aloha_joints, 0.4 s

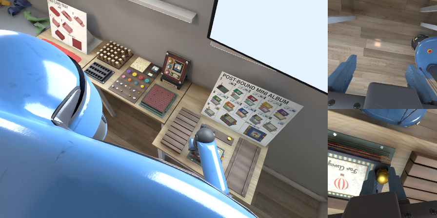R joints -39 -1 92 0 -91 -168, 352 4 78, 0 0 -100, -45 89 0, 24. L joints 70 27 76 0 -103 -70, 258 698 200, 0 0 -100, 0 -100 0, 94. Torso joints 831. Base. Camera 85 35 938, 40 25 -88, 54 -84 0
[1.218, 0.467, 1.332, 0.000, -1.800, -1.217, 1.00, -0.678, -0.014, 1.605, 0.003, -1.595, -2.936, 0.25, 0.831, 0.000, 0.000, 0.000]

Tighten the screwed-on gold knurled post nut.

[1.217, 0.467, 1.332, 0.000, -1.799, -1.217, 1.00, -0.677, -0.014, 1.604, 0.004, -1.594, -2.702, 0.01, 0.831, 0.000, 0.000, 0.000]
